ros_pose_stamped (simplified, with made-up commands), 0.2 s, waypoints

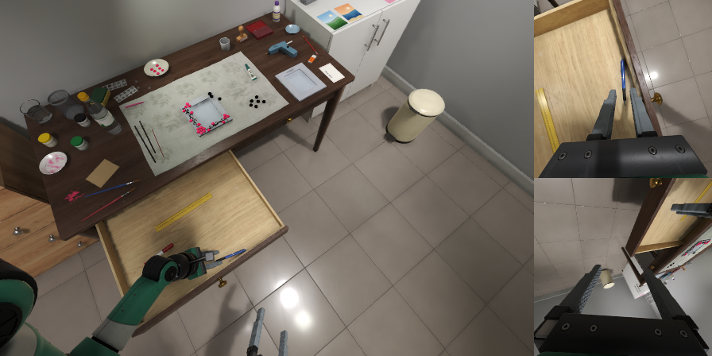R 188 -39 237, 54 46 -71, -15 88 46, 80. L 147 212 100, 41 -6 -91, -26 -96 -5, 25. Base. Camera 237 48 921, 25 33 -91, 80 -61 0
right_pose: {position: {x: 0.1880, y: -0.0394, z: 0.2374}, orientation: {x: 0.000, y: 0.923, z: 0.250, w: 0.292}}
right_gripper: {position: 0.0800}
left_pose: {position: {x: 0.1466, y: 0.2118, z: 0.1005}, orientation: {x: 0.968, y: -0.135, z: 0.214, w: 0.002}}
left_gripper: {position: 0.0247}
base: {forward: 0.0000, left: 0.0000, turn_left: 0.000}

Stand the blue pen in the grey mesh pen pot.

right_pose: {position: {x: 0.1879, y: -0.0392, z: 0.2375}, orientation: {x: 0.000, y: 0.923, z: 0.250, w: 0.292}}
left_pose: {position: {x: 0.1459, y: 0.2244, z: 0.0891}, orientation: {x: 0.970, y: -0.134, z: 0.203, w: -0.005}}
base: {forward: 0.0000, left: 0.0002, turn_left: 0.000}
